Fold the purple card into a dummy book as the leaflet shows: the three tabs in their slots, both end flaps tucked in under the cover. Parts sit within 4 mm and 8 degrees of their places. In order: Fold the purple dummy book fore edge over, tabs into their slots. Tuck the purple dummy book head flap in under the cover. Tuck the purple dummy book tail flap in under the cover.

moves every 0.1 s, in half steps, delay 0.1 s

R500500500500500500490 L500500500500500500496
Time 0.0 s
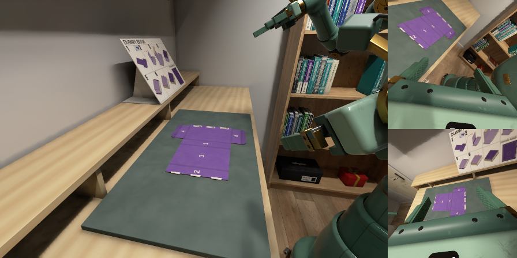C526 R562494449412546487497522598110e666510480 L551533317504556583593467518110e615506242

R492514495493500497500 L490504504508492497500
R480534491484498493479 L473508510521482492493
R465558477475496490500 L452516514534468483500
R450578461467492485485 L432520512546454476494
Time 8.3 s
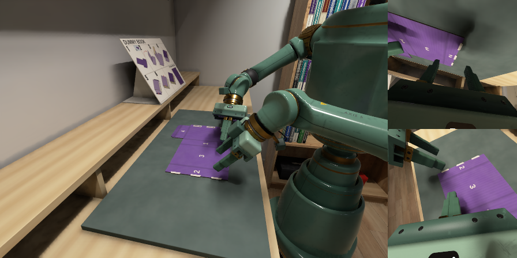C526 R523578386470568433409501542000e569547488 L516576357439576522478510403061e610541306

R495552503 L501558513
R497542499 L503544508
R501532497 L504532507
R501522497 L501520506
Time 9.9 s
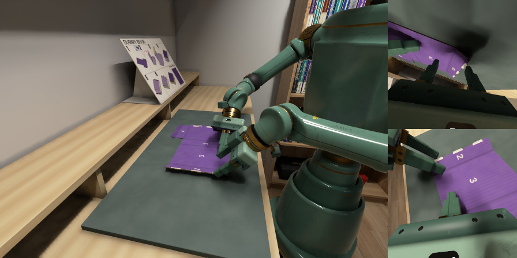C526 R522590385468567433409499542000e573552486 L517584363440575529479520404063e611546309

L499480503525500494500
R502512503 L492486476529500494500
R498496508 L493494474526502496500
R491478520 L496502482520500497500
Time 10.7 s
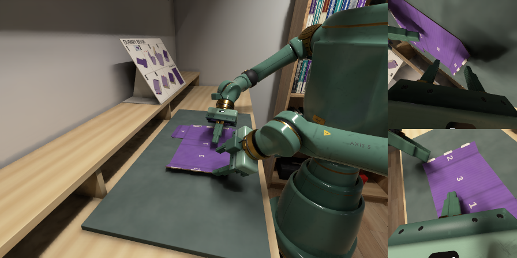C526 R514584400470567433409500541000e571546499 L516581360446566552481550416060e614545307

R434498605495498503500 L498512489511500498500
R434500605497498502500 L500512493509500499500
R433502604496498500500 L501508497
R434506602496498500500
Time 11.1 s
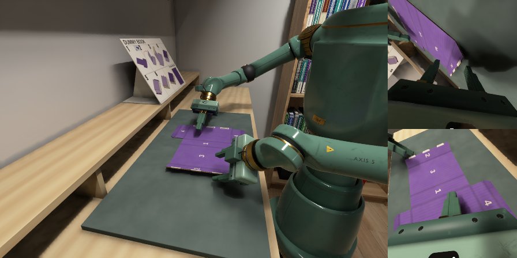C526 R499583424470564430408500539000e572543508 L516584358447563557481557420060e615546307

R442514593495500503500
R453522579
R473528548
R492528514
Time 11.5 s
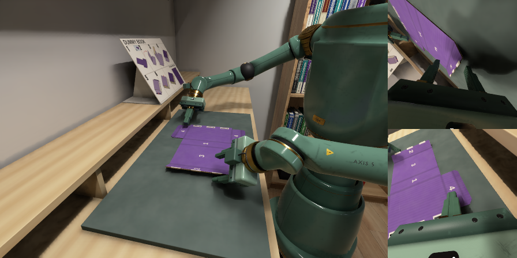C526 R489586442469562428408501539000e572542508 L515584358447563557481557420060e615546307

R502526499
R502520499
R503522501502500499500
hold
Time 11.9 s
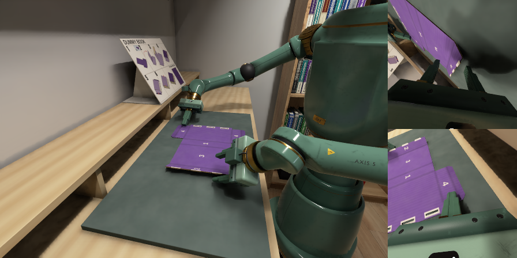C526 R487589444469561427408500539000e572543506 L516584358447563557481557420060e615546307

hold
hold
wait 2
L497502499
L496502500
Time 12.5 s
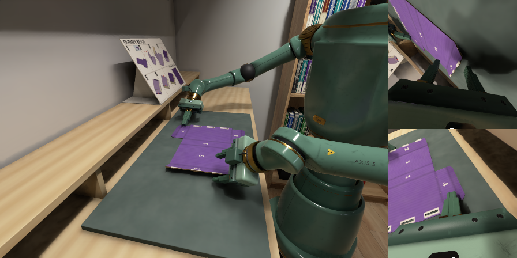C526 R487589444468560426408500539000e572543506 L516584358447563557481557420060e615546307

hold
hold
hold
R503520501 L501500509508500497500
R503516501 L503498520517498497500
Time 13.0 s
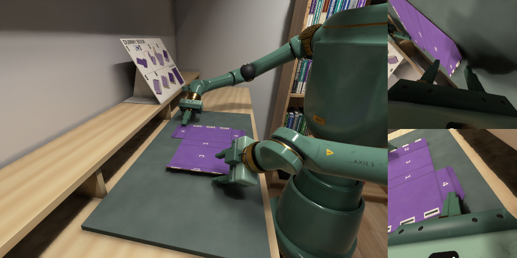C526 R487589444468560426408500539000e572543506 L515584358447563557481557420060e614547308

L504492526521496499500
L505484527523494502500
L513478528529488508500
L519474526530480514500
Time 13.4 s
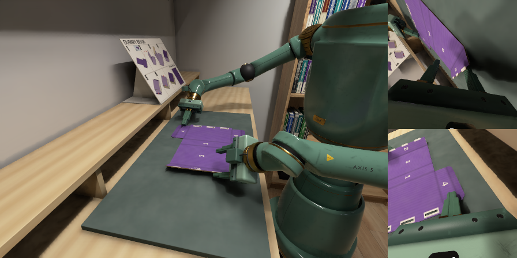C526 R487589444469560427408500539000e572543506 L517582363446554564484568429060e616549308

L517466523512476523500
L511458526495474529500e544526503
L506452529484474534500e542554537
L505450530477474538500e542578571
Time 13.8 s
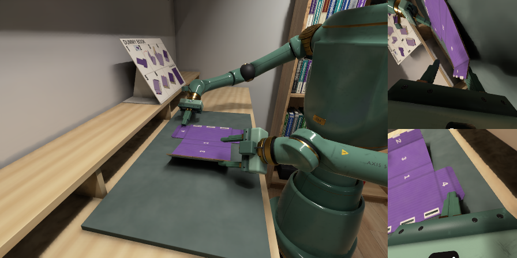C526 R487589444469560427408500539000e572543506 L520575368428538558484572433060e626554308

L502452529474472542500e541586595
L502452529474472545500
L502452534473474548505
L505454542474476549500
